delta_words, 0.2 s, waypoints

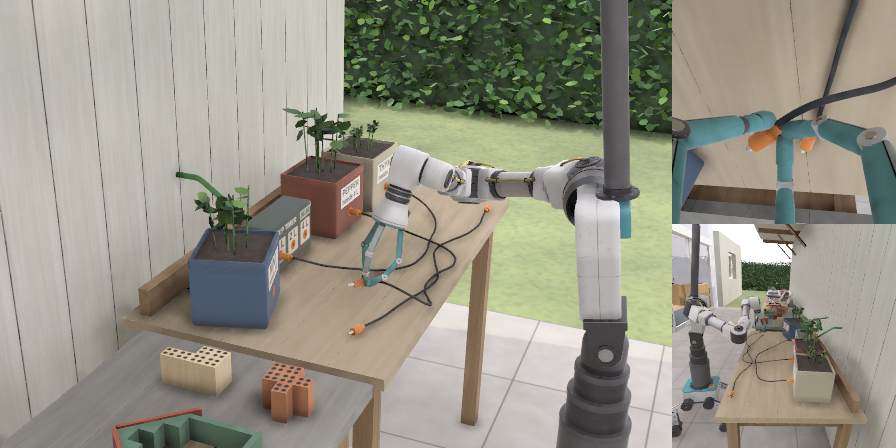R 86 965 1921, -30 93 -23, 51 -5 -86, 6, tips 0 -14 199, 0 4 198, -9 6 197. Base. Camera 1871, 0 39 92, 100 -1 0

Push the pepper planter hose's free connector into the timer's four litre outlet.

R left 16 away 67 cw 9 close 6t500511496i492491495m508494497 B500500500
